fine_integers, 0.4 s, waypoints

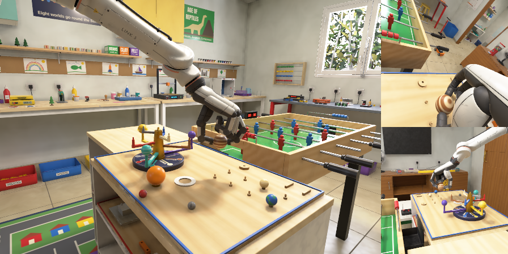R 774 -155 892, 2 0 -100, 77 -64 2, 24, tips 23 35 154, 24 96 156, 9 64 89, -14 60 80, -31 59 72. Base. Camera 292 -677 1101, 56 80 -21, 82 -57 2
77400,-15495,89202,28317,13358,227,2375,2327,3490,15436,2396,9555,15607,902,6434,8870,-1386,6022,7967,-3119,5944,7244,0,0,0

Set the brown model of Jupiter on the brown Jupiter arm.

74712,-4871,91362,28947,12250,41,843,2382,4226,15189,2497,8790,15365,905,6438,8859,-1405,5969,8009,-3072,5943,7244,10,-15,1
